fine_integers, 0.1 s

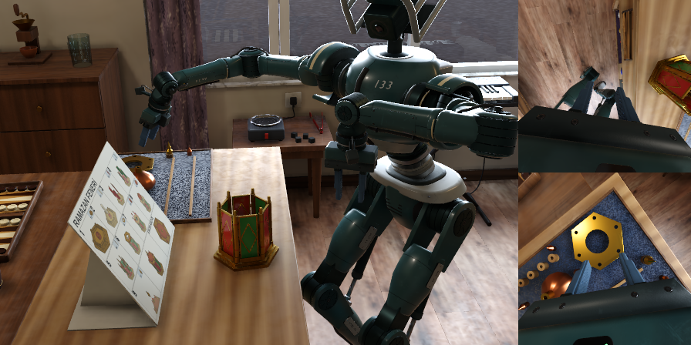R 476 -624 110, 24 -34 -91, -82 -58 0, 52. L 338 192 197, 0 0 -100, 60 -80 0, 40. Base. Camera 1233 1194 880, -49 -76 -42, -83 56 -3
47634,-62450,11026,25672,-13277,5580,5184,33767,19168,19707,-29808,-9910,13,4016,0,0,0

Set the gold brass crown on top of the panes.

47820,-66740,8432,25081,-14233,5269,5184,33762,19177,19693,-29803,-9911,17,4016,1,0,-1
